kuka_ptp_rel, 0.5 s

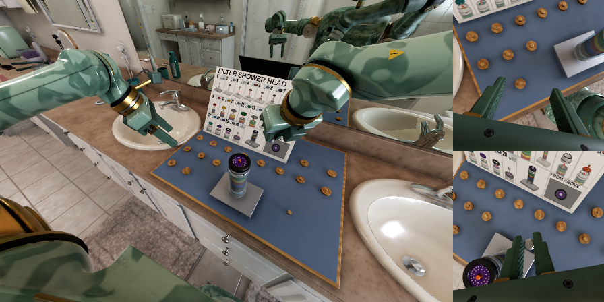R joints 132 10 -113 101 -101 60 41, 502 54 228, 39 27 -88, 57 -82 0, 14. L joints -13 87 35 130 123 -87 -156, 408 332 207, 35 -32 -88, -66 -75 1, 64. Torso joints 296. Base. Camera 157 34 494, 64 29 -71, 42 -91 0

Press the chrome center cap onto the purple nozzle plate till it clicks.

R: PTP_REL {A1 3.47, A2 -9.24, A3 3.70, A4 5.49, A5 -3.09, A6 1.97, A7 16.81}
R: GRIP(0.1)
L: PTP_REL {A1 -0.10, A2 0.20, A3 -0.17, A4 -0.02, A5 -0.19, A6 0.35, A7 -0.08}
